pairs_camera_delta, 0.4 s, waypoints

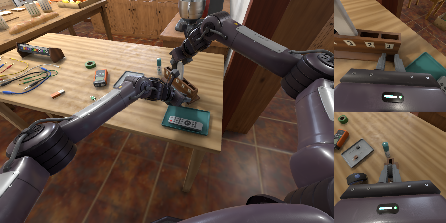R 34 -243 713, -39 5 92, 83 -42 38, 12. L 89 -65 697, 67 6 74, 56 62 -56, 24. Camera 1318, 0 -67 -74

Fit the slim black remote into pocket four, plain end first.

R: position x=+0 y=+1 z=+1 rotation rx=-0.1 ry=+0.0 rz=+0.0 grip=+38 | L: position x=-1 y=+4 z=+4 rotation rx=-0.5 ry=-0.5 rz=+0.3
